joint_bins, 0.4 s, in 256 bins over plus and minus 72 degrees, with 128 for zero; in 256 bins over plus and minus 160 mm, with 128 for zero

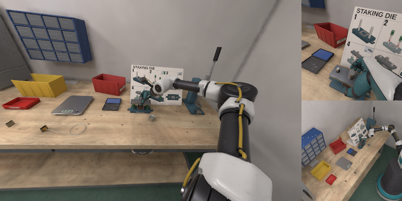R joints -5 106 86 -81 34 -128, 540 -482 77, 31 35 -89, 75 -66 0, 62, tips 15 9 124, 21 86 126, 4 85 125, -12 86 122, -28 88 109. Torso joints 239. Base. Head -48 27. Camera 119 -73 456, 54 -66 -53, -73 -67 9

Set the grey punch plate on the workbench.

128 128 128 128 128 128 126 128 134 128 128 121 128 128 121 128 128 121 128 128 119 128 128 128 128 128 128 128
